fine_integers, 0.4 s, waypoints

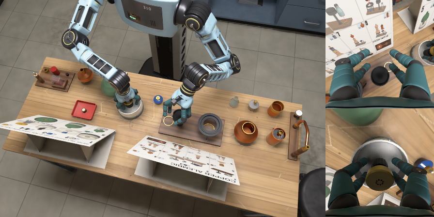R 431 48 69, 0 0 -100, -75 67 0, 50, tips 19 -33 131, 19 33 131, -19 33 131, -19 -33 131. L 455 299 202, 58 -18 -79, -30 -95 0, 42, tips 19 29 131, 19 -29 131, -19 -30 131, -19 30 131. Base. Camera 800 476 1214, -33 -21 -92, -43 90 -5
43056,4804,6941,-12852,28665,-21,4990,1903,-3273,13071,1857,3338,13080,-1857,3275,13107,-1857,-3324,13061,45502,29915,20197,28515,-4324,9731,4179,1856,2877,13123,1857,-2922,13123,-1857,-2993,13068,-1857,3013,13082,0,0,0

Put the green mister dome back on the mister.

43067,4850,7149,-12854,28665,-21,4943,1903,-3378,13063,1857,3266,13074,-1857,3317,13107,-1857,-3290,13063,45508,29923,20195,28515,-4324,9731,4231,1856,2891,13126,1857,-2992,13133,-1857,-3024,13073,-1857,3004,13089,-1,1,-1
